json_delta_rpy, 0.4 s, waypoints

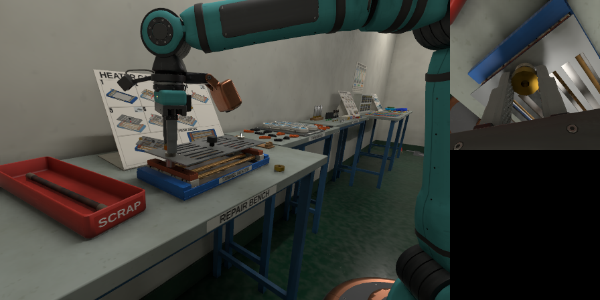R 363 587 95, 1 0 -100, 100 2 1, 27. Camera -136 672 217, 89 -39 -25, -40 -92 3

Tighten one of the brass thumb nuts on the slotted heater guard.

{"arm": {"position": {"x": 0.7, "y": 0.0, "z": 0.5}, "rotation": {"roll": -0.1, "pitch": 0.1, "yaw": -7.9}, "grip": 0.00}}
